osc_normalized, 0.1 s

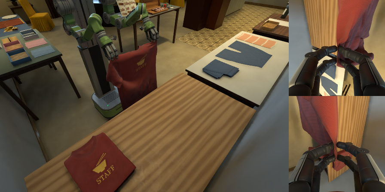R 638 -175 1197, 58 0 -81, 81 0 58, 0, tips 19 -9 144, 18 7 143, -18 7 143, -18 -8 144. L 640 230 1195, 58 0 -82, -82 0 -58, 0, tips 18 8 144, 18 -7 143, -18 -7 144, -18 8 144. Base. Camera 1408 -608 1694, -52 48 -71, 69 72 -2

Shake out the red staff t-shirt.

[0.002, -0.001, -0.174, 0.000, 0.000, 0.000, 1.00, 0.000, 0.000, 0.000, 0.000, 0.000, 0.000, 0.000, 0.000, 0.000, 0.000, 0.000, 0.000, 0.000, 0.001, -0.173, 0.000, 0.000, 0.000, 1.00, 0.000, 0.000, 0.000, 0.000, 0.000, 0.000, 0.000, 0.000, 0.000, 0.000, 0.000, 0.000, 0.000, 0.000, 0.000]
